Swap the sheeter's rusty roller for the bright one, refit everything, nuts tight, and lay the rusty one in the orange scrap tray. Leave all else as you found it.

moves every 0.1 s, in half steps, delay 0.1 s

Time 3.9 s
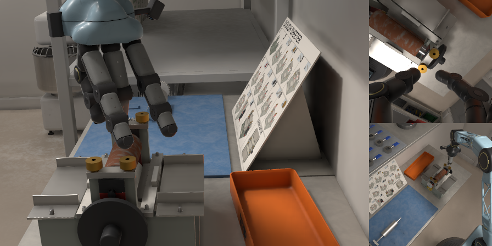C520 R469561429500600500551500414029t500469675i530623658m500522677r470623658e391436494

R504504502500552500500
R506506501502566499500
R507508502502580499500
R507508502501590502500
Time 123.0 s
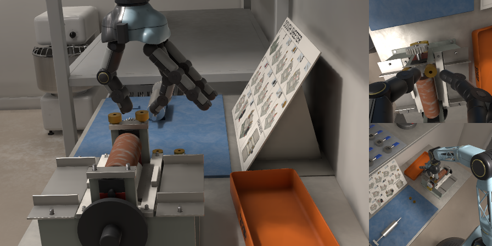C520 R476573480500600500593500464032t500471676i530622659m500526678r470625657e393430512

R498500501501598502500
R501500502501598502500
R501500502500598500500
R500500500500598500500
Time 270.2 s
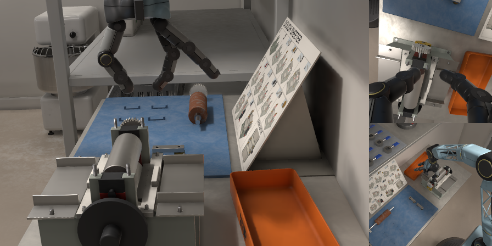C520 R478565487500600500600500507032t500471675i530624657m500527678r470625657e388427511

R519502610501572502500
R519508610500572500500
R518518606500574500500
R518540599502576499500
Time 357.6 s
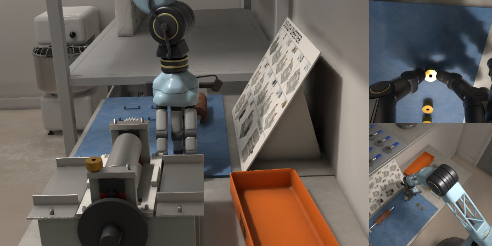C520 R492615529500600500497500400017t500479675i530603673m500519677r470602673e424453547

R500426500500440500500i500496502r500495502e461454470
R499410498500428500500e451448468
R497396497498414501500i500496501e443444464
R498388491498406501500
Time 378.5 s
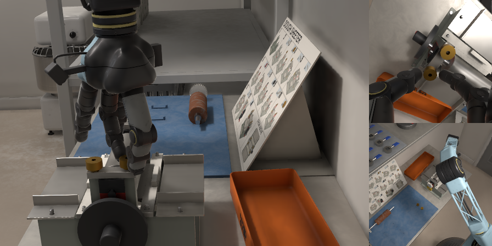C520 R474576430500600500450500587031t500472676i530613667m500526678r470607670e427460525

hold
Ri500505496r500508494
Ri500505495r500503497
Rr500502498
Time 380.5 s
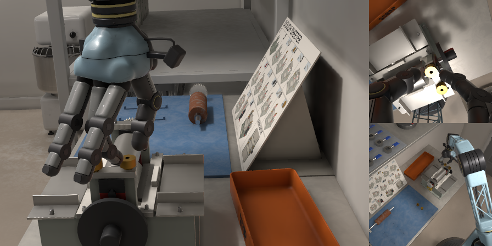C520 R474573430500600500453500412032t500471676i530624657m500526678r470619662e411446508

R500498500500402500500
R500498500500404500500r500503497
R498500501499404498500r500503497
R500500500499402498500r500503497
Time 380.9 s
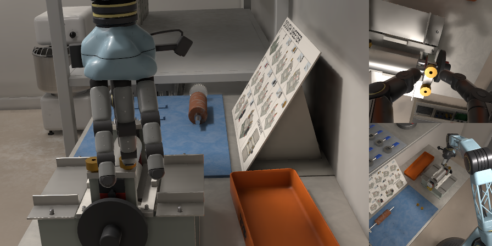C520 R475573430500600500523500403032t500471676i530624657m500526678r470617663e405444502

R497500500500402500500
R500498500500404500500r500505496
R500498500500404500500r500506495
R500498500500404500500
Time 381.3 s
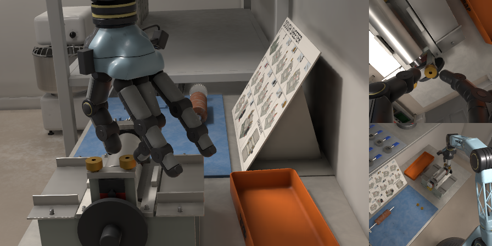C520 R475573430500600500581500442032t500471676i530624657m500526678r470617664e400443495

R500500500499402498500r500505496
R500500500499402498500r500505496
R500498500500404500500r500505496
R500500500500404500500r500504497
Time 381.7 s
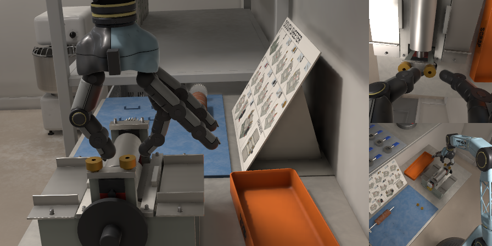C520 R474573431500600500599500510032t500471676i530624657m500526678r470622660e395443489

R499500498500404500500
R497500500500402500500
R500498500499402498500
R500500500499404498500
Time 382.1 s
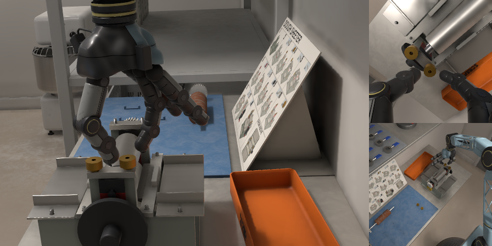C520 R474573430500600500568500574032t500471676i530624657m500526678r470624658e390444482

R500500500500404500500
R500500500500402500500
R500500500500402500500
R500500500499404498500
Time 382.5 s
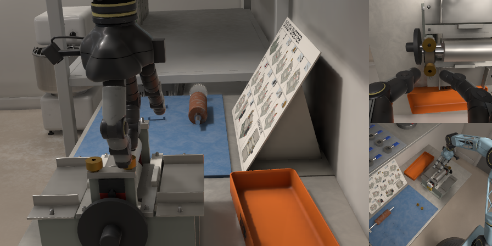C520 R475573430500600500502500600032t500471676i530624657m500526678r470624658e385445475

R500502500499404498500
R500506500500404500500
R500508500500406500500
R500512500499422498500
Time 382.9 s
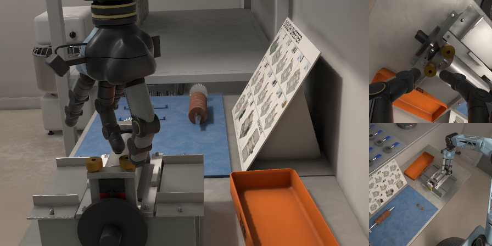C520 R475574430500600500436500577032t500471676i530624657m500526678r470624658e380448468

R498514501499442498500t500502500m500499500
R500508500500468500500t500505500m500496500
hold
R500502500t500505500m500496500
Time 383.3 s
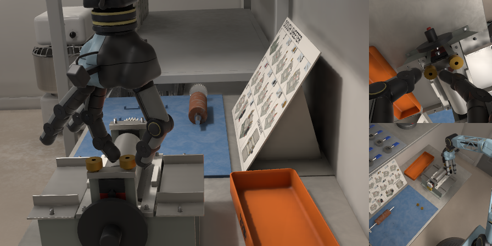C520 R475576430500600500413500549028t500473676i530624657m500524678r470624658e378452463

Rt500505500m500496500
Rt500505500m500496500
Rt500503499m500496499
Rt500509497i500496504m500486495r500498502
Rt500516493i500493506m500475489r500494505
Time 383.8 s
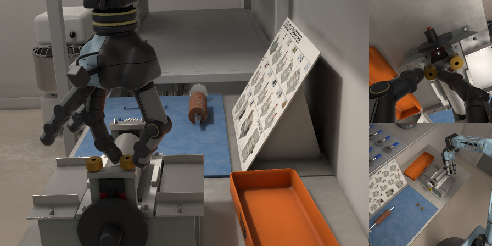C520 R475576430500600500413500550021t500477676i530624657m500522678r470624658e378452463

Rt500518492i500493506m500472487r500491508
R500498500500506500500t500519492i500492506m500472488r500491507
R500498500500540500500i500492506r500492506
R500500500500576500500t500518493i500492506r500493505
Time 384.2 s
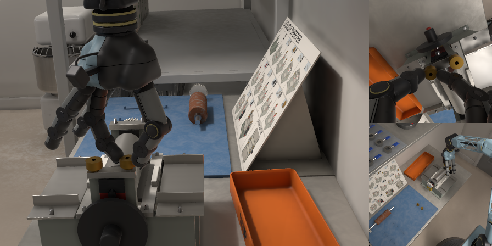C520 R475576431500600500416500554018t500479675i530616664m500520677r470613666e378452463

R500500500500594500500i500492505
R498498501501598502500i500492505
R498500501501598502500i500492505r500501499
R498500501500598500500i500492505
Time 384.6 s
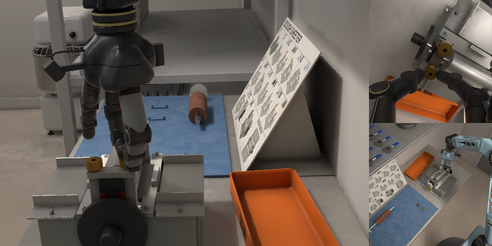C520 R475576430500600500469500595018t500478675i530607670m500520677r470606671e382448470

R498500501500598500500i500492504
R500500503501598502500
R500500503501598502500
R500500503501598502500i500496502
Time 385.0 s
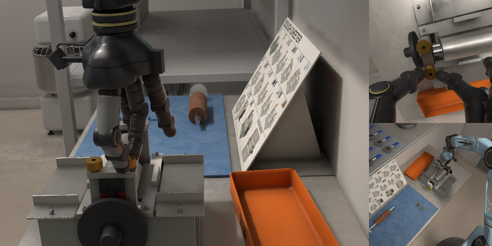C520 R475576430500600500540500592018t500478675i530598675m500519677r470603673e387446477

R500500503502598499500
R500500503502596499500
R500500503501596502500
R501502504501598502500
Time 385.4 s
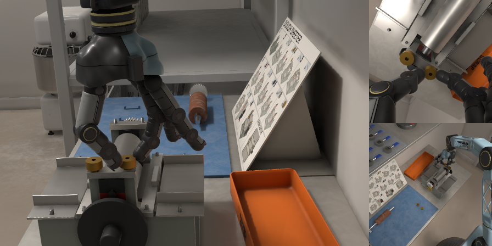C520 R474576430501600500590500543018t500478675i530595677m500520677r470603673e392444483

R501502504501598502500
R501500504502598499500
R503502503502596499500
R503502503501596502500
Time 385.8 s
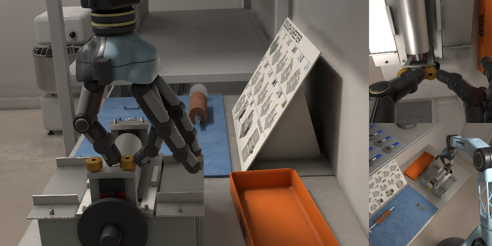C520 R474576430500600500596500472018t500478675i530594677m500520677r470603673e397444490

R503502503501598502500
R503502503500598500500
R503502503500598500500
R503502503502598499500
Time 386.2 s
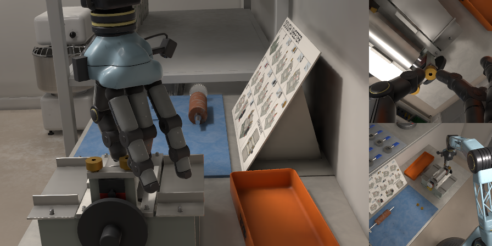C520 R474576430500600500554500416017t500479675i530594677m500520677r470603673e403444497

R503502503502596499500
R503502503501596502500
R504504502501598502500
R504502502500598500500
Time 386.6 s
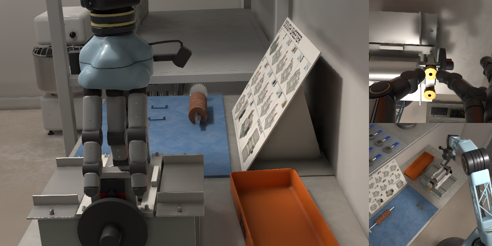C520 R474576430500600500485500401017t500479675i530594677m500520677r470603673e408446503

R503502503500596500500
R504504502501596502500
R503504500501598502500
R503504500501596502500
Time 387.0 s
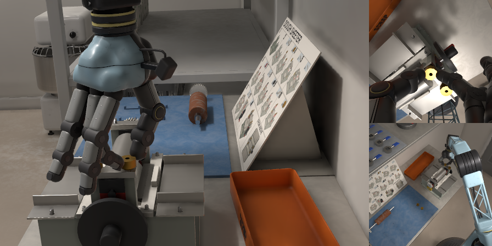C520 R474576430500600500424500435017t500479675i530594677m500520677r470603673e414449510

R501504502500594500500
R501504502500594500500
R501504502501594502500
R500504500501592502500
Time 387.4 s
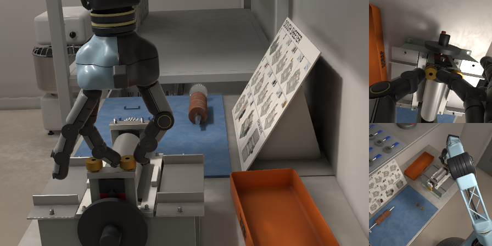C520 R474575430501600500400501500017t500479675i530594677m500520677r470603673e419452516

R500504500501592502500
R500504500501594502500
R500506500501594502500
R498506501501590502500t500515494m500477490r500505497
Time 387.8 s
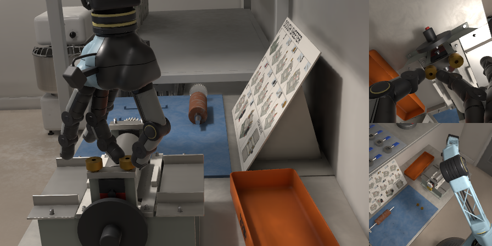C520 R474575430500600500423500563017t500479675i530594677m500520677r470603673e424457522

R498506501501562502500t500506498m500490497r500502499
Rt500499500m500500501r500499500
Rm500501500r500498501
hold
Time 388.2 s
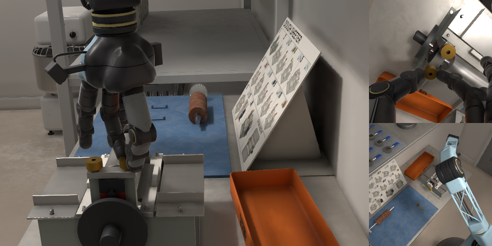C520 R474575430501600500450500587020t500477675i530594677m500521678r470603673e427460525

Rt500500499m500501500r500497502
R498504501500500500500t500498500i500504498m500502500r500501500
Rt500495500m500505500r500502499
Rr500504498
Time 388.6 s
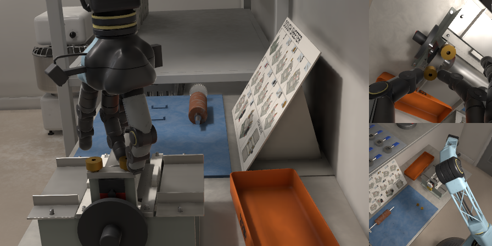C520 R474576430500600500450500587023t500476675i530596676m500522678r470603674e427460525

Rt500496500m500502500
Rt500498500i500512494m500501500r500509494
Ri500517490r500515489
Ri500516490m500501500r500512491
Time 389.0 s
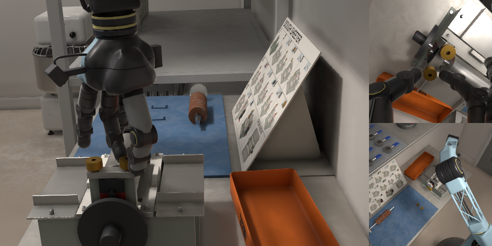C520 R474576430500600500450500587030t500472675i530604672m500526678r470607671e427460525

Ri500513491r500507495
Ri500512491r500505496
R500498500500498500500
R500492500500482500500i500505495r500510491
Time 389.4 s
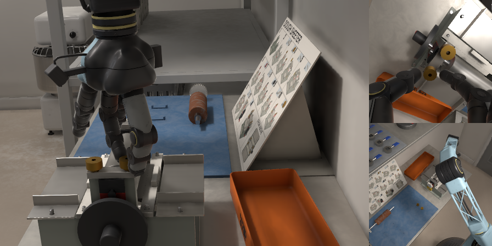C520 R474576430500600500450500587031t500471675i530621660m500526678r470615665e427460525

R500486500500462500500
R499484498500438500500i500503497r500510492
R500488500500418500500i500505496r500507494
R500492500499408498500
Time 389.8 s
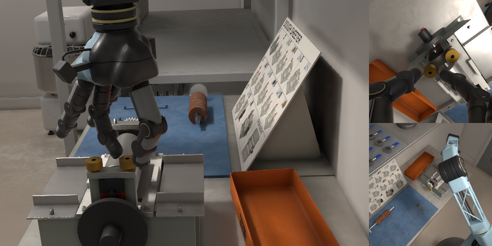C520 R474574430500600500424500565031t500471676i530620661m500526678r470621660e425457523

R500496500499408498500
R500498500499408498500i500501499
R500500500499408498500
R500498500500408500500
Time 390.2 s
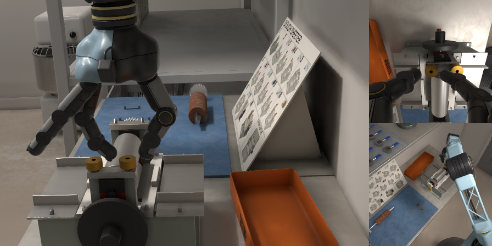C520 R474573430500600500400500502031t500471676i530625657m500526678r470625657e419452518

R498498501498406501500
R500498500499406498500
R498500501499406498500
R500500500499404498500
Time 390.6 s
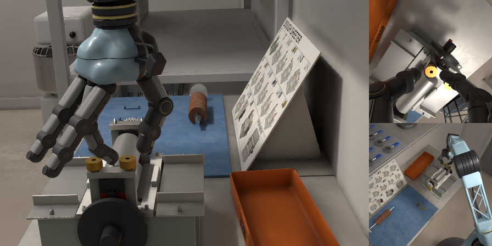C520 R474573430500600500422500438031t500471676i530625657m500526678r470625657e414448512

R501500502500404500500
R500498500500404500500
R499498498500402500500
R500498500499402498500
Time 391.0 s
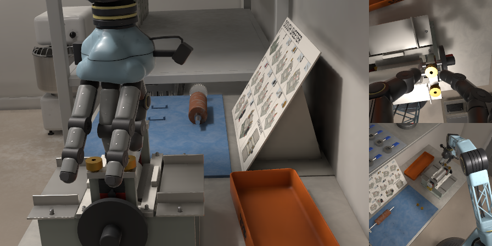C520 R474573430500600500482500402031t500471676i530625657m500526678r470625657e409446506

R500498500499404498500
R498500501500404500500
R500500500500402500500
R500500500500402500500
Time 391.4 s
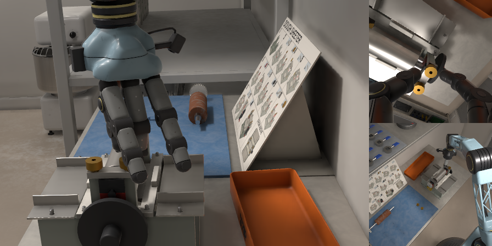C520 R474573430500600500551500414031t500471676i530625657m500526678r470625657e403444499

R500498500500404500500
R500498500500404500500
R500500500499404498500
R497500500499404498500
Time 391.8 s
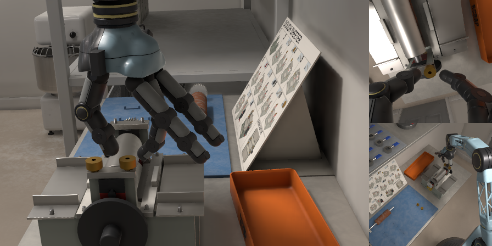C520 R475573430500600500595500469031t500471676i530625657m500526678r470625657e398443493

R498498501500402500500
R500498500500402500500
R502500499500402500500
R500500500500404500500
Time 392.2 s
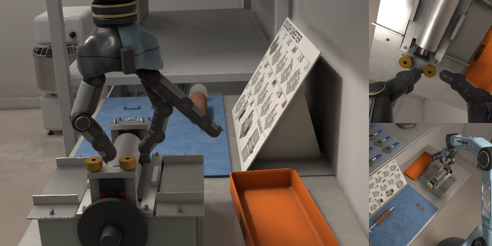C520 R475573431500600500592500540031t500471676i530625657m500526678r470625657e393443486

R500500500500404500500
R500500500500404500500
R499500498499402498500
R499500498499402498500
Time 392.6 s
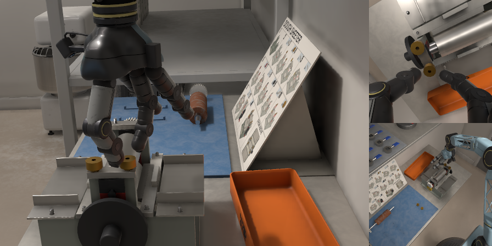C520 R475573430500600500543500590031t500471676i530625657m500526678r470625657e388444479

R498500501500404500500
R501500502500404500500
R500500500500404500500
R499504498500402500500
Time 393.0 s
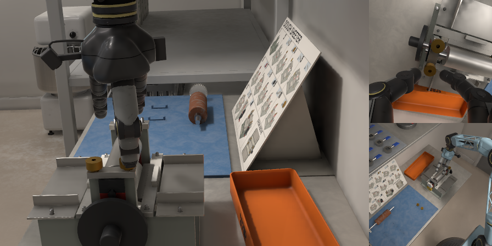C520 R475573431500600500472500596031t500471676i530625657m500526678r470625657e383446473

R500508500500404500500
R500512500499418498500
R500514500499436498500
R500510500500460500500t500503500m500496500
